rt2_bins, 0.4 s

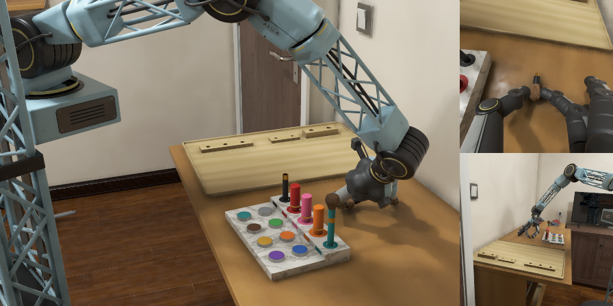R 577 -473 30, 26 63 -74, 94 -32 5, 17, tips 0 -24 176, 30 99 175, 0 17 177, -30 108 170. Camera -374 -1220 690, 56 72 -41, 78 -63 -4

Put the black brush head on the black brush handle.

0 128 128 134 128 128 128 250 128 124 130 128 129 127 128 134 131 128 127 128
